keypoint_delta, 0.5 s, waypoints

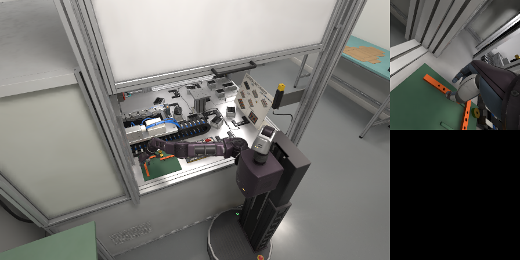R -339 1199 906, 0 100 1, -93 1 -37, 14, tips 13 21 105, 13 58 106, 6 37 62, -8 34 56, -18 33 50. Base. Camera 1252, 0 69 72, 100 0 0

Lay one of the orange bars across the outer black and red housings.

R500534500502500502494500498t499500500i500501500m500500500r500500500l500500500 B500500500
